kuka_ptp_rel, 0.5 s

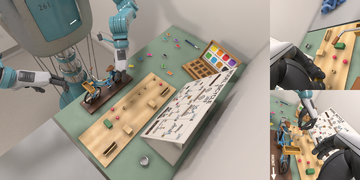R joints 8 49 -2 127 76 -73 -11, 371 -220 233, -2 23 -97, 67 73 15, 74, tips 15 2 124, 24 91 126, 7 91 125. L joints 41 21 -51 105 31 -75 19, 468 32 158, 2 0 -100, -79 61 -1, 5, tips 13 -33 124, 24 -50 125, 6 -56 125. Torso joints 405. Base. Camera 797 -277 735, -34 43 -84, 74 67 5

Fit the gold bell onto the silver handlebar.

R: PTP_REL {A1 0.12, A2 0.02, A3 -0.03, A4 0.06, A5 0.00, A6 -0.07, A7 0.13}
R: GRIP(74.6)
L: PTP_REL {A1 6.33, A2 -9.34, A3 -8.33, A4 10.96, A5 -7.23, A6 -19.20, A7 20.46}
L: GRIP(0.0)
